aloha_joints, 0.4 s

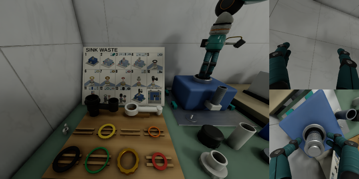R joints 63 105 -63 100 102 -71 -108, 401 -518 154, -1 -1 -100, -51 86 0, 68, tips 0 -43 145, 12 42 146, -12 42 147. L joints 165 -17 43 58 98 104 -166, 357 34 901, 91 40 -10, 0 -22 -97, 126, tips 0 75 145, 12 -74 147, -12 -74 147. Torso joints 446. Base. Head -27 29. Camera 186 -42 280, 78 -40 -48, -46 -89 0
[2.878, -0.295, 0.752, 1.012, 1.713, 1.807, -2.896, 1.00, 0.000, 0.075, 0.145, 0.012, -0.074, 0.147, -0.012, -0.074, 0.147, 1.103, 1.827, -1.100, 1.742, 1.779, -1.231, -1.892, 0.54, 0.000, -0.043, 0.145, 0.012, 0.042, 0.146, -0.012, 0.042, 0.147, 0.446, 0.000, 0.000, 0.000, -0.474, 0.498]

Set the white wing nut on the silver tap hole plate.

[2.877, -0.295, 0.752, 1.013, 1.714, 1.807, -2.896, 1.00, 0.000, 0.075, 0.145, 0.012, -0.074, 0.147, -0.012, -0.074, 0.147, 1.197, 1.843, -1.001, 1.803, 1.812, -1.403, -1.858, 0.45, 0.000, -0.038, 0.145, 0.012, 0.037, 0.146, -0.012, 0.037, 0.147, 0.446, 0.000, 0.000, 0.000, -0.474, 0.498]
